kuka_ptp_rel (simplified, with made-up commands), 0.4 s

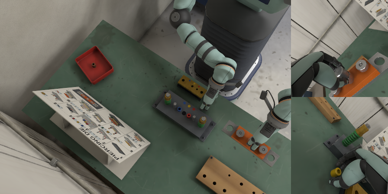R joints 67 2 -62 74 50 -104 109, 506 120 17, 0 0 -100, 100 1 0, 30, tips 12 18 105, 18 60 105, 3 61 105. L joints 53 38 5 95 75 -124 55, 604 332 243, 8 0 -100, -100 0 -8, 16, tips 12 -25 104, 19 -55 105, 3 -51 105. Torso joints 245. Base. Camera 957 218 1303, -23 -25 -94, -60 79 -6

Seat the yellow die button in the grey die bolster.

R: PTP_REL {A1 -0.06, A2 -0.13, A3 -0.09, A4 -0.13, A5 -0.13, A6 0.08, A7 0.05}
R: GRIP(20.7)
R: SET_thumb({thumb_x -0.1, thumb_y 7.5, thumb_z -1.0})
R: SET_index({index_x 0.0, index_y -3.9, index_z 0.0})
R: SET_middle({middle_x 1.0, middle_y -5.0, middle_z 0.0})
L: GRIP(0.5)
